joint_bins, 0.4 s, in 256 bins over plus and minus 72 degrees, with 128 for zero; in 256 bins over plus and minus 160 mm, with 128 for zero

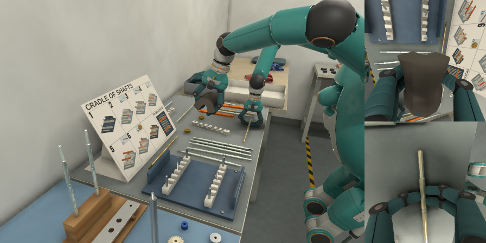R joints 121 45 -125 107 96 -43 -102, 444 -124 -2, 2 0 -100, -100 -1 -2, 7, tips 0 -16 128, 12 7 129, -12 8 129. L joints 136 71 -119 96 -73 61 44, 578 260 221, 27 0 -96, 96 0 27, 24, tips 0 22 146, 12 -20 147, -12 -19 146. Torso joints 437. Base. Camera 357 1033 554, 34 -84 -43, -93 -38 1

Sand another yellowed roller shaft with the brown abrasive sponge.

128 128 128 128 128 128 128 59 128 123 129 128 138 129 128 138 129 128 128 128 128 128 128 128 40 128 128 128 128 128 128 128 128 128 128 128 128 128
